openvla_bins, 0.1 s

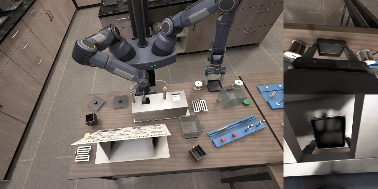R 34 45 942, 13 60 79, -99 11 7, 104. L 497 -83 962, 13 87 48, 99 -9 -9, 89. Base. Camera 832, -13 -55 -83

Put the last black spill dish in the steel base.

123 119 123 120 127 131 241 122 123 117 135 131 124 183 128 128 128
